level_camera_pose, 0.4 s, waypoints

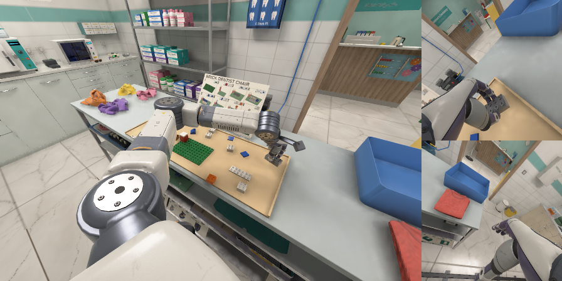R 538 210 -280, 0 100 0, 78 0 62, 96, tips 15 -12 123, 21 106 124, 4 106 125, -13 107 122, -28 104 102. L 267 440 428, 0 100 0, -79 0 -62, 25, tips 15 -27 124, 24 -68 125, 6 -68 125, -9 -40 60, -21 -39 54. Base. Head 52 39. Camera 517, 0 63 78, 100 0 0
R634552180500600500578500562096t500500500i500500500m500500500r500500500l500500500 L567610357500600500421500438025t500500500i500500500m500500500r500500500l500500500 B500500500 E500500

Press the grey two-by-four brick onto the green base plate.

L566610357500600500421500438010t503469488i498519494m500516493r500499498l500498497
